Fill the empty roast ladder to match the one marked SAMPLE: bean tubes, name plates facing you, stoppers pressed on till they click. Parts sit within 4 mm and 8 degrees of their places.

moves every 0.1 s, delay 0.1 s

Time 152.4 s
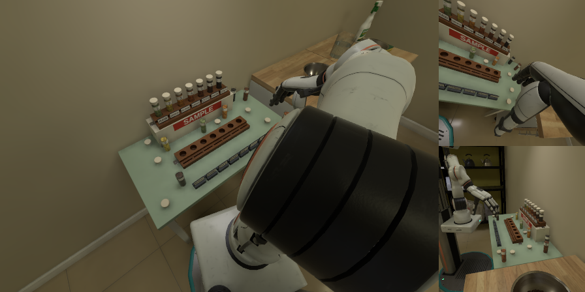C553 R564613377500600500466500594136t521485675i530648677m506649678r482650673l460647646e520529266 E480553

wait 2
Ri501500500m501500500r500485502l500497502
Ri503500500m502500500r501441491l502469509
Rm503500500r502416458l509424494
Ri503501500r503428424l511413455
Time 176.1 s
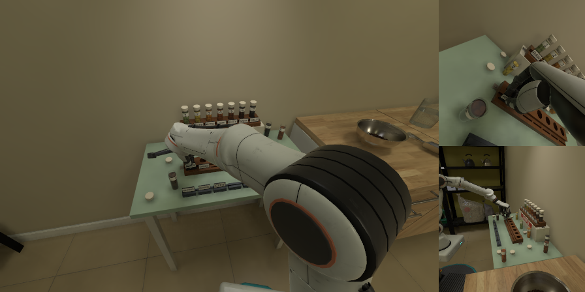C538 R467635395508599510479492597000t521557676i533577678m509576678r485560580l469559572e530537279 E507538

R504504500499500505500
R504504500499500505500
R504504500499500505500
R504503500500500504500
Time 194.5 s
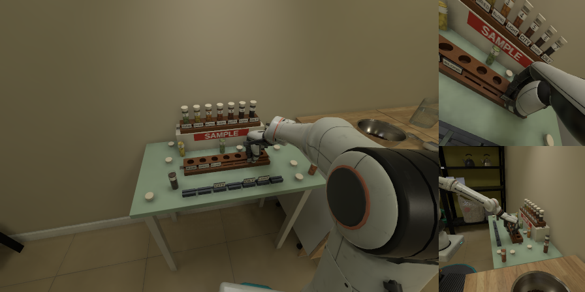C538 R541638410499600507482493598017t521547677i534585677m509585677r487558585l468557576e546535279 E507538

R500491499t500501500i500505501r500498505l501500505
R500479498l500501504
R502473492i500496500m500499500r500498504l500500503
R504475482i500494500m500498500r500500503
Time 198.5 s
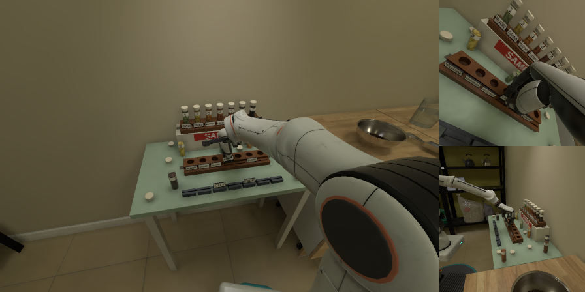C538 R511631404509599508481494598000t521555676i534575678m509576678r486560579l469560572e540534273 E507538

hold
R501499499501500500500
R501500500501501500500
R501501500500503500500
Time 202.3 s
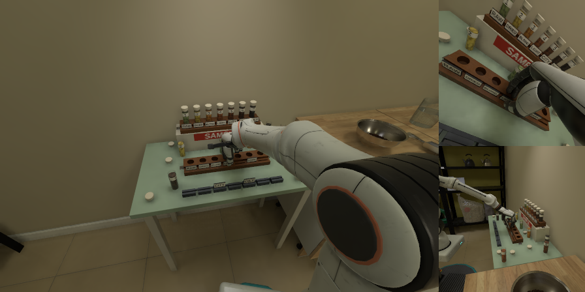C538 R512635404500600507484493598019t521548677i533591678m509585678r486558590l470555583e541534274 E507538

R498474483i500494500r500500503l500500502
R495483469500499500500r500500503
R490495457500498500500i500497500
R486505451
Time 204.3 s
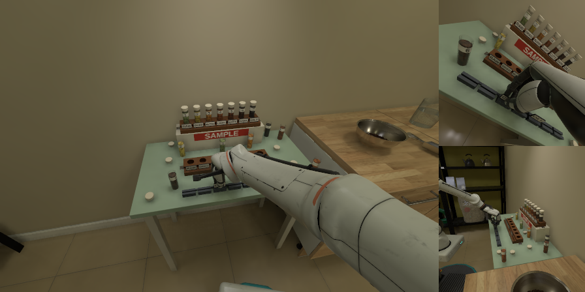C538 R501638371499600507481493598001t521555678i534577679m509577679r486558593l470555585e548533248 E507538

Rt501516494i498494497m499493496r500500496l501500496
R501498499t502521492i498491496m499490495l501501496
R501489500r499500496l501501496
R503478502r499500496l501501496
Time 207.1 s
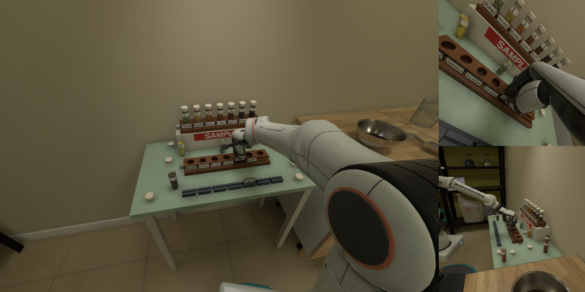C538 R526634407509599512478491597000t521557676i534576678m509576678r486560580l469559573e543534273 E507538

R500504499500500502500
R502505499499500503500
R503505499499500504500
R503504500499500504500
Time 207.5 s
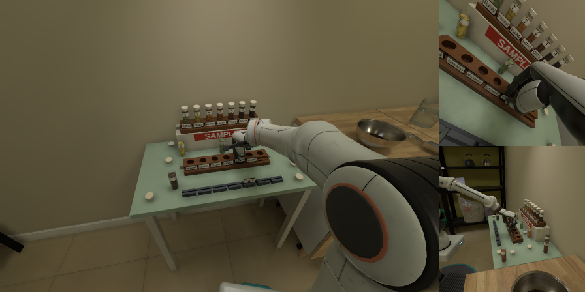C538 R526637407504599510478491597000t521557676i534576678m509576678r486560580l469559573e543534275 E507538

R504504500500500504500
R504504500500500504500
R502502499500500503500
R500499499500500499500
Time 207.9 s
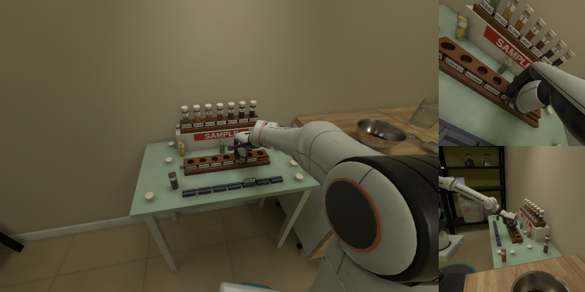C538 R527638407499599510479490597000t521557676i534576678m509576678r486560580l469559573e544535276 E507538

hold
hold
hold
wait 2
Rt501509497i499495498m500495498
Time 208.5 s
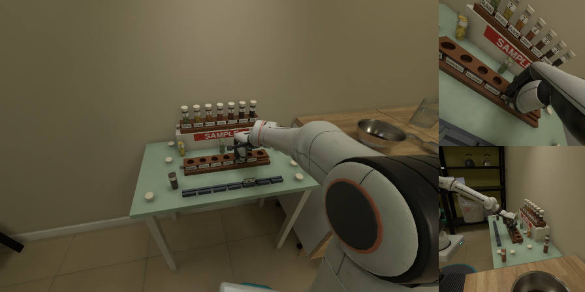C538 R526638407501600510479491597000t521557676i534576678m509576678r486560580l469559573e543535275 E507538

R500499499t500501500i500499500m500499500
Rt500499500i500501500m500501500
Rt500499500i500502500m500502500
Rt500499500i500503500m500503500
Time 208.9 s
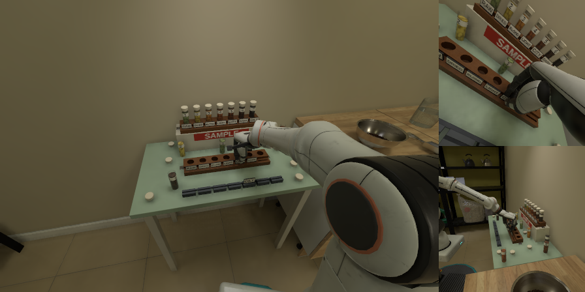C538 R526638407501600510479491597002t521554677i534578678m509578678r486560580l469559573e543535275 E507538

Rt500498500i500503500m500503500
Rt500493500i500507500m500506500r500500504l501498503
Rt500494500r500498505l501497505
Rt500496500m500504500r501496506l501497508
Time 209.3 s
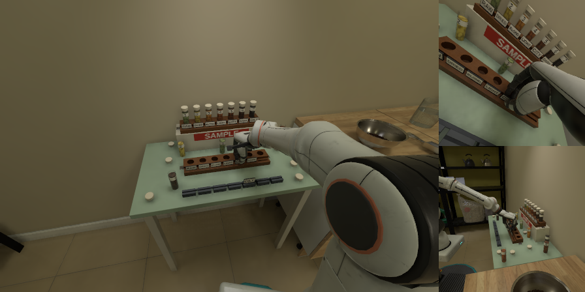C538 R526638407501600510479491597013t521549677i534584678m509583678r486560583l469557575e543535275 E507538

Ri500501500r500498507l501498506
R501493499l501499505
R501483499500500502500r500501505
R503476495r500500503l500500503
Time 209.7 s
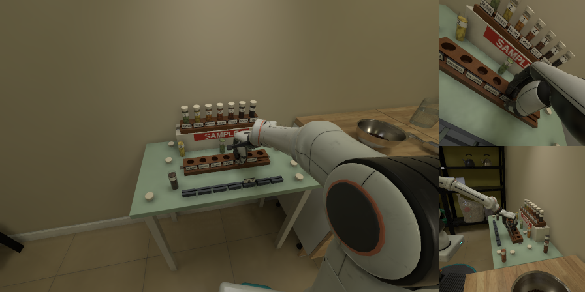C538 R526634407500599510479490597016t521548677i534585678m509585678r486557590l470555582e544534274 E507538

R506477487499501501500r500500503
R509483475r500500502
R513495462498501500500
R514504455r500500501
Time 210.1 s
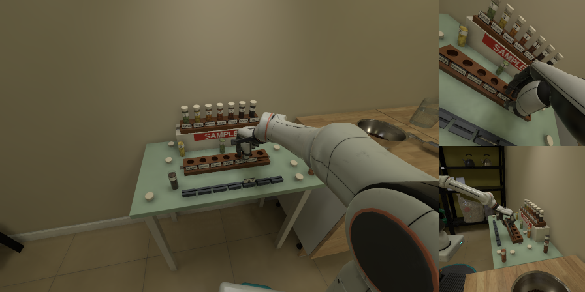C538 R530628397499600509480491598016t521548677i534585678m509585678r486557593l470555584e544533262 E507538

R512509454498501500500
R508511458
R504510468498500500500
R502507480
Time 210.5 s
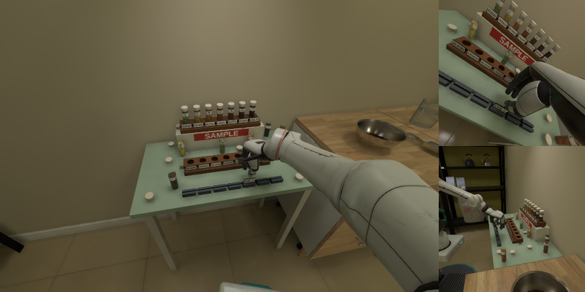C538 R534632379499600508481491598016t521548677i534585678m509585678r486557594l470555584e544533247 E507538

hold
hold
hold
hold
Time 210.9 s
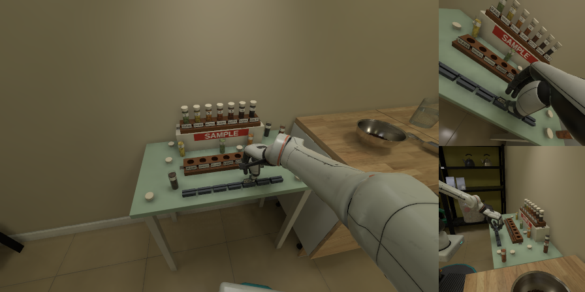C538 R534633377499600507481493598016t521548677i534585678m509585678r486557594l470555584e544533245 E507538

R501508499t500505500i500495500m500495500
R501516499
R501515499t500505500i500495500m500494500
R500508500500500500500t500505500i500495500m500494500
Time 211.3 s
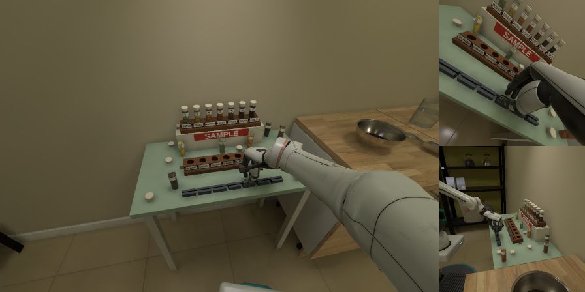C538 R534638377499600507481493598006t522552677i534580678m509580678r486557594l470555584e544533248 E507538

Rt500505500i500495500m500494500
Rt500505500i500495500m500495500
R501500499t500504498i499498499m500498498
Rt501512496i498496498m499495497r500500497l501501497
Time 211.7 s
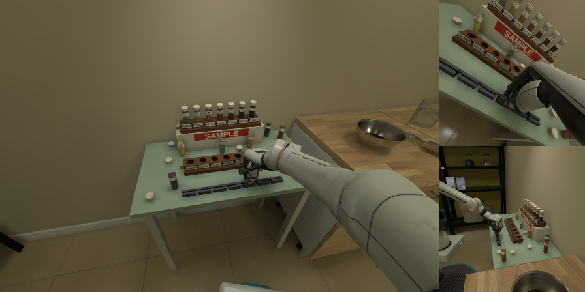C538 R534639377499600507481493598001t521554677i534577679m509576679r486557594l470555584e544533248 E507538

Rt502519493i498493497m499492495r500500496l501501496
R500498500t502520492i498492496m499490495r500500496
R500489500t502519493i498491497r500500496l501501496
R502480502m499489495r500500496
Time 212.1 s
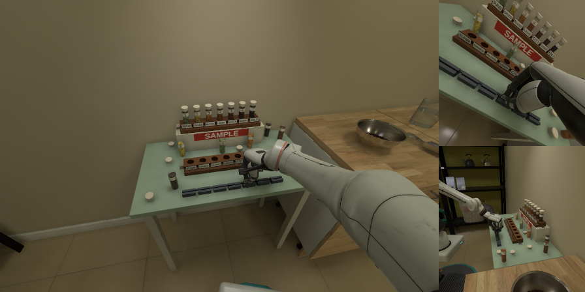C538 R534637377499600507481493598000t521557676i533577678m509576678r486557589l470557580e544533247 E507538

R508476510500500499500i498491497r500500496l501501497
R515479519500500498500m499490495r500501496l500501497
R525487526500500498500
R534493531501500497500r499501496l500501497
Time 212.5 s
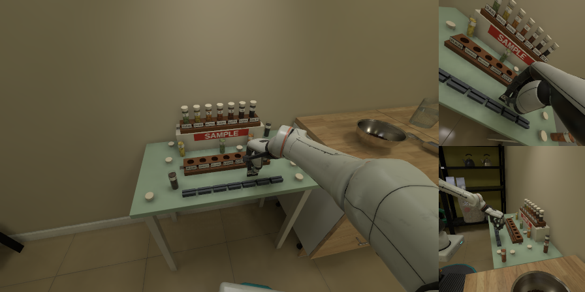C538 R541628385501600507481493598000t521556676i533576678m509576678r486558584l470558576e544533252 E507538

R532498537501500496500
R526499542501500496500r499501497l500501497
R519501543501500496500
R514502541502500496500r500502498l500501498
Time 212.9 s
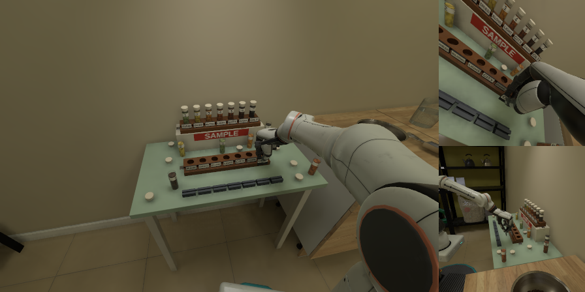C538 R552628403506600507480495598000t521556676i533576678m509576678r486559581l469559573e546534270 E507538

R508505530
R504507518
R501504508502501499500
hold
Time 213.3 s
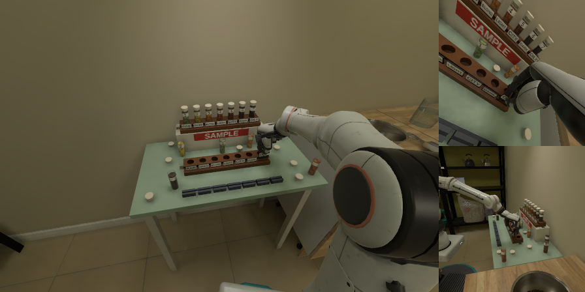C538 R555631412508599507481495598000t521556676i533576678m509576678r486560580l469560572e547536279 E507538

hold
hold
R500500499
hold
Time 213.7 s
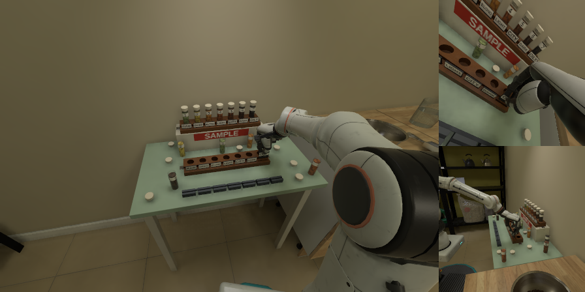C538 R555631412509599508481494598000t521556676i533576678m509576678r486560580l469560572e547535279 E507538

R500500499501499500500
R501501499502498500500
R501502499502498500500
R501503499
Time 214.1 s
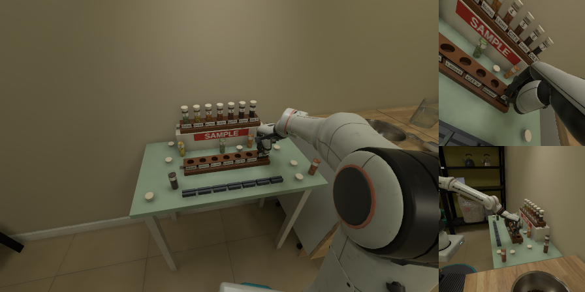C538 R555632413509599510479492597000t521556676i533576678m509576678r486560580l469560572e547535278 E507538

R500503499
R500504499
R500504499
R500504499
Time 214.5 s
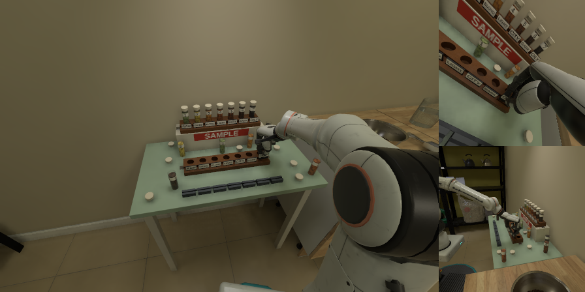C538 R555634413509599511478492597000t521556676i533576678m509576678r486560580l469560572e548536279 E507538

R500504499500500501500
R500504499
R501504499500500502500
R502504499499500504500
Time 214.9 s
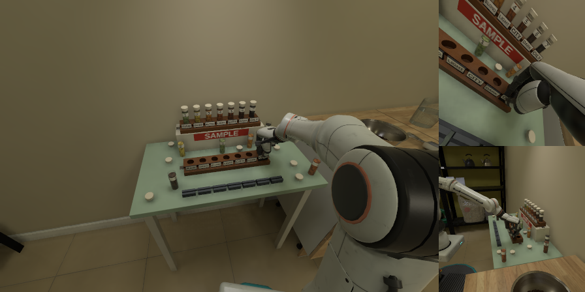C538 R555636413507599510479491597000t521556676i533576678m509576678r486560580l469560572e548536280 E507538

R504504499499500504500
R504504500499500504500
R503504500499500505500
R503503500500500504500
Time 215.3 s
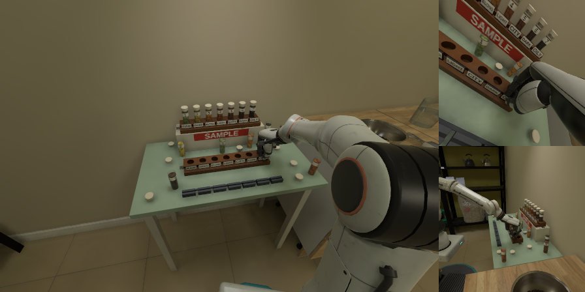C538 R556638413500600508479492597000t521556676i533576678m509576678r486560580l469560572e549537283 E507538

hold
hold
hold
Rt500510497i499496499m500495498
Rt500501500i500499500m500499500
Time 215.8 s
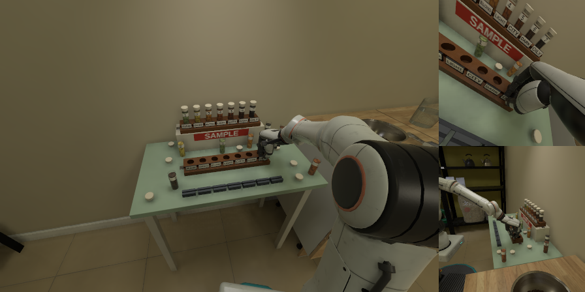C538 R556638413499600509479491597000t521556676i533576678m509576678r486560580l469560572e550537283 E507538

Rt500499500i500501500m500501500
Rt500499500i500502500m500502500
Rt500499499i500504500m500503499
Rt500498499i500505500m500503499
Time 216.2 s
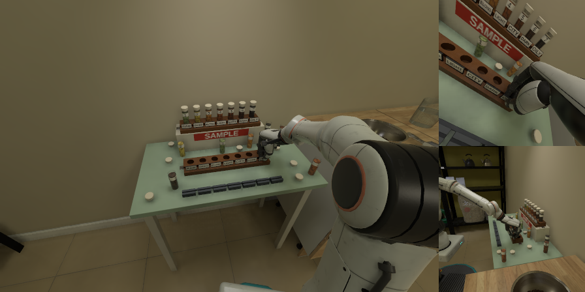C538 R556638413499600509479491597003t521553677i533576677m509578678r486560580l469560572e550537283 E507538

Rt501492499i501512500m500509500r500500504l501498504
Rt501484500i501517501m500514501r500498505l500498504
Rt500484501i501522501m500518501r500496507l501497508
Rt500490501i500523501m500518501r500498508l500499505
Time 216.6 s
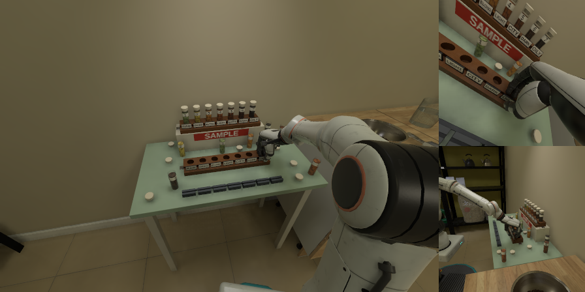C538 R556638413499600509479491597031t521539676i534592677m509590677r486558585l469557577e550537283 E507538

Ri499517499m500514500l500500505
Ri500502501r500501505l500500502
R500493499i500493501r500500503l500500502
R500480499i501491501m501501501r500500503l501500502
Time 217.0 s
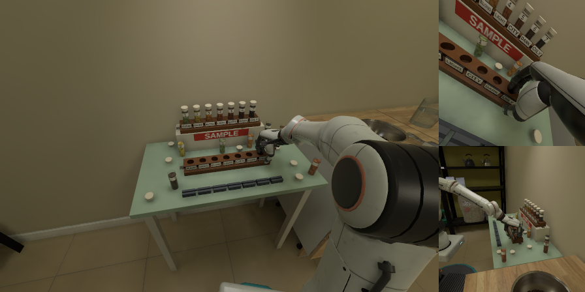C538 R556638413499600508479491597046t521536677i533603678m509604677r486557592l469557582e550537283 E507538

R506470498m500496501l501500502
R516469495499500500500i500498500m500494501
R529475491498500500500m500494500l500499501
R541480487498500500500l500499501
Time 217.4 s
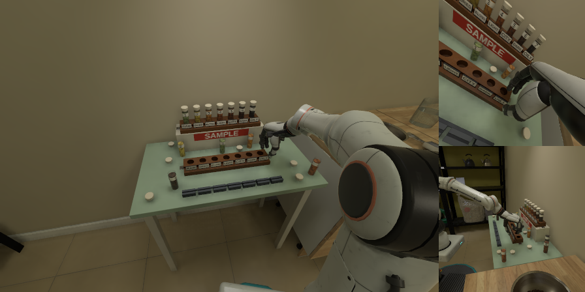C538 R563626411499600508479492598041t521536677i534598678m509599678r486557594l470556584e550536279 E507538

R548487483497501500500
R550492481497501500500
R551494481497500499500
R550495481497500499500
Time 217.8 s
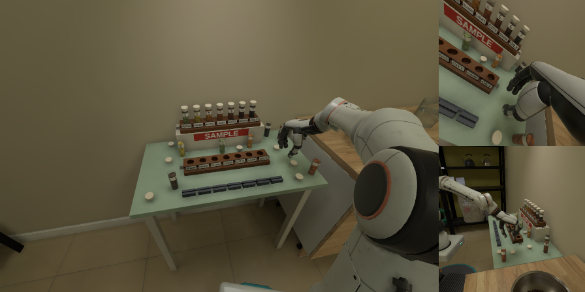C538 R584621403499600505480495598041t521536677i534597678m509598678r486557594l469556584e554536278 E507538

R551495482497501499500
R550496483497501499500
R543499486
R534501490498500500500
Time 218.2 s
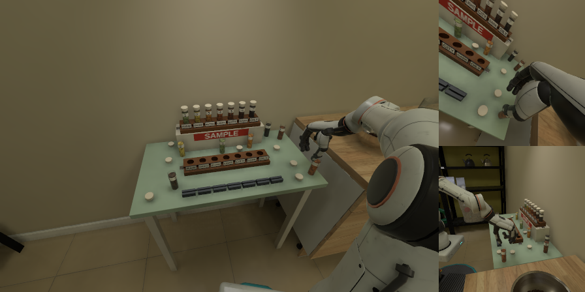C538 R605620396500600502481498598041t521536677i534597678m509598678r486557594l469556584e560537280 E507538

R521501494
R509501497
hold
hold
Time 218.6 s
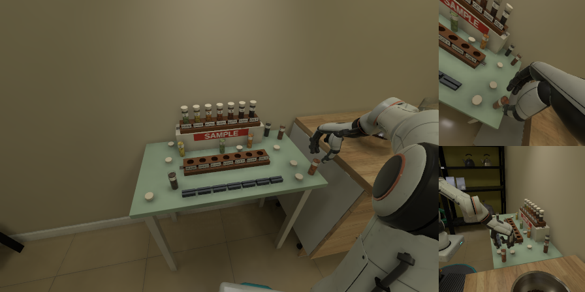C538 R611620395499600500481500598041t521536677i534597678m509598678r486557594l469556584e562538282 E507538

R500499499
R500504499t500506500i500494500m500494500
R500514499
R499519499i500494500m500494500
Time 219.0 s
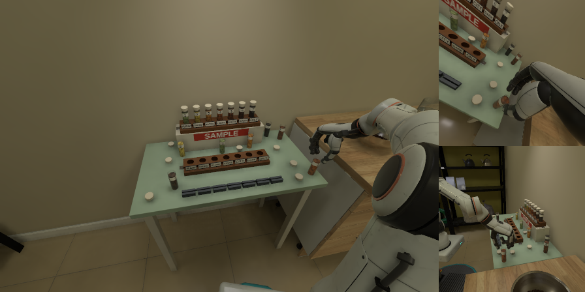C538 R611623395500600500481500598032t521540677i534593678m509593678r486557594l469556584e563538282 E507538

R499515499500500499500t500505500i500494500m500494500
R499508499t500505500i500494500m500494500
Rt500501500i500494500m500494500
Rt500506498i500498499m500498499r500500499
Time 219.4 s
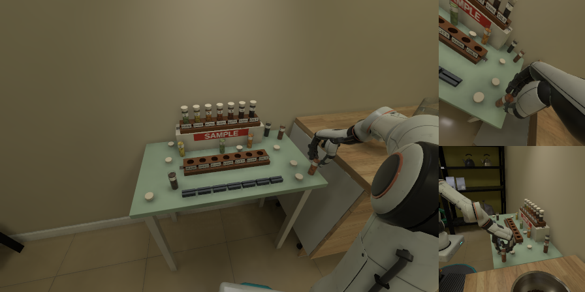C538 R611628395501600500481500598025t521542678i534588679m509588679r486557594l469556584e563539283 E507538

Rt501515496i499495498m499495497r500500496l501500497
Rt502524493i498492497m499492496l501501496
Rt502523493i498490497m499490496r500500496
R498496499t502523493i498488496m500489496r500500496l501501496
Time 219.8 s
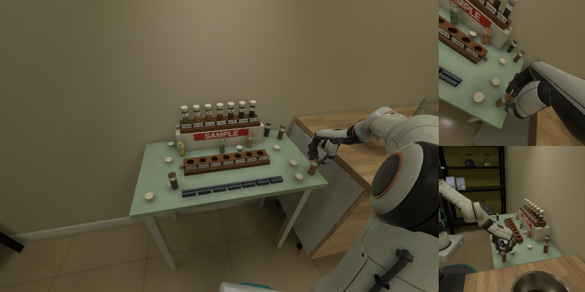C538 R611628395501600500481500598022t521544676i534588678m508588678r486557590l470557581e563538283 E507538

R493490500r500500496
R483485502r500501496l501501497
R470485504500500500500r500501496l500501497
R460487505
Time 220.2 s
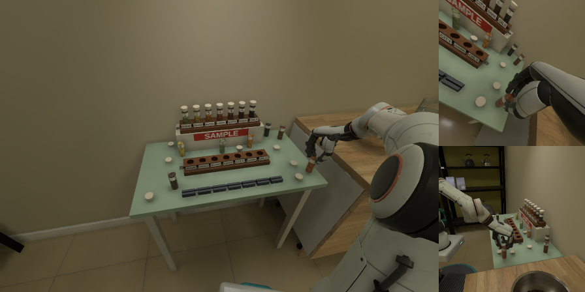C538 R604623396500600500481500598022t521544676i534588678m509588678r486558585l470558577e559537280 E507538

R454487506r499501496l500501497
R451487506500500501500
R450488506r499501497l500501497
R451488507
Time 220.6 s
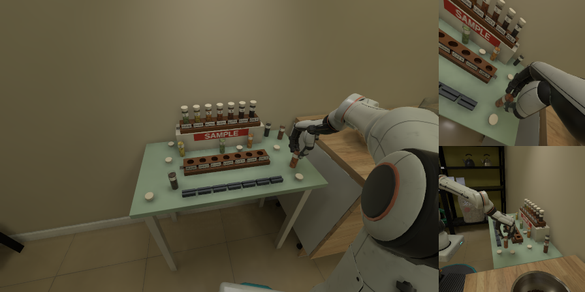C538 R583618399500600500481500598022t521544676i534588678m509588678r486558581l469559574e552535275 E507538

R451489508501500501500r500502498
R451490508
R450491509
R451492509
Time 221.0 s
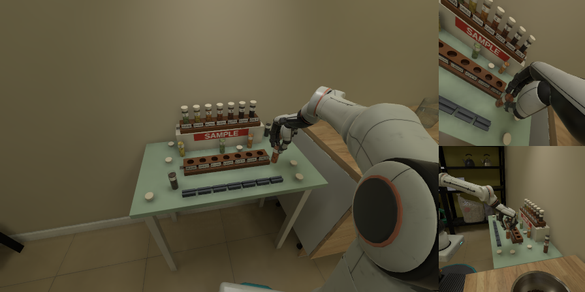C538 R561614403500600500481500598022t521544676i534588678m509588678r486560580l469559572e548534272 E507538

R451493509501499502500
R451494509
R451496510
R451498511
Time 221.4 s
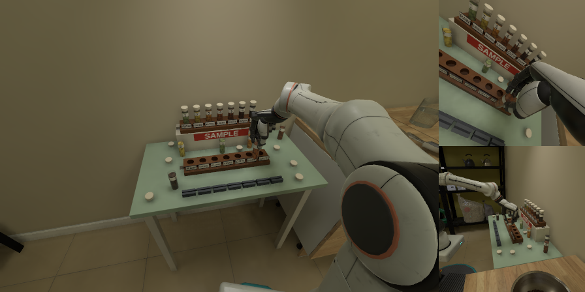C538 R539612407499600500481499598022t521544676i534588678m509588678r486560580l469559572e545534273 E507538

R451500511
R452503510501500502500
R456505509
R464507508
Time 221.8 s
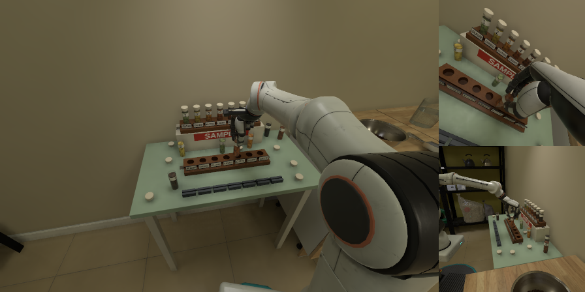C538 R520613411498600500481499598022t521544676i534588678m509588678r486560580l469559572e543535277 E507538

R476509506
R488509502
hold
hold
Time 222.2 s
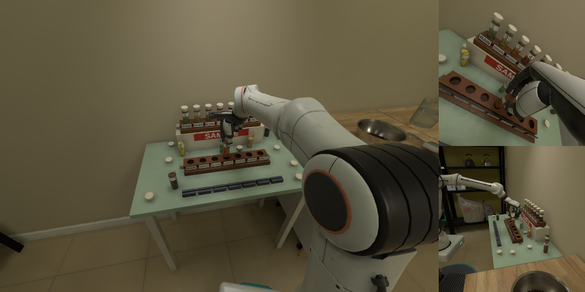C538 R510617414497600501481499598022t521544676i534588678m509588678r486560580l469559572e540536281 E507538

hold
R501499499
R501500499
R503501500
R503503500
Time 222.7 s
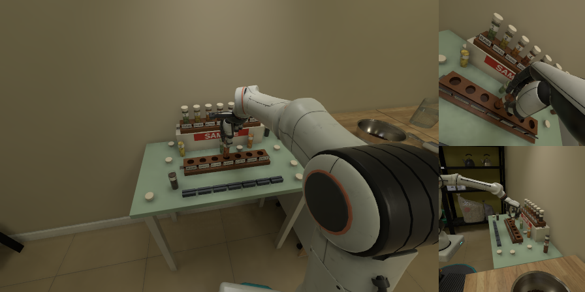C538 R510617414497600501481498598022t521544676i534588678m509588678r486560580l469559572e541536281 E507538

R501504499500500499500
R499504498
R498504498501500498500t503523493i498488496m499489495r499501499
R499504499
